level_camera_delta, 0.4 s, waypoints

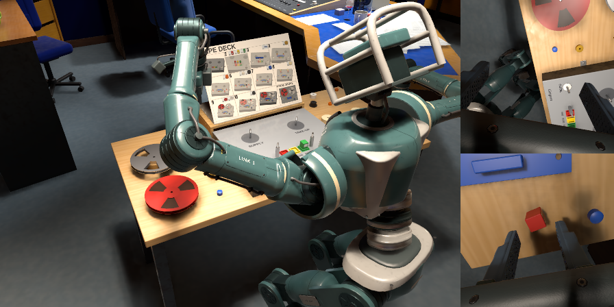R 677 769 1328, 0 100 0, -40 0 92, 44. L -99 464 838, 0 100 0, 0 0 100, 110. Base. Camera 838, -1 59 81, 100 2 0

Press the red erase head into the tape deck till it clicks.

R500505499500495500500 L500500500 B500500500
